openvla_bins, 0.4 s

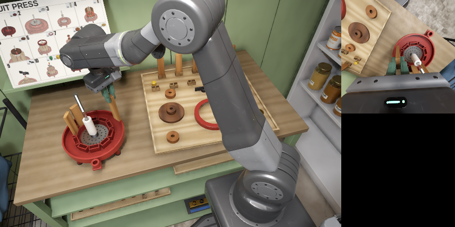R -210 -56 848, 5 65 75, -64 60 -48, 11. Base. Camera 833, -5 -66 -75

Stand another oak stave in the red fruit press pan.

61 164 90 130 155 158 0 128 128 128
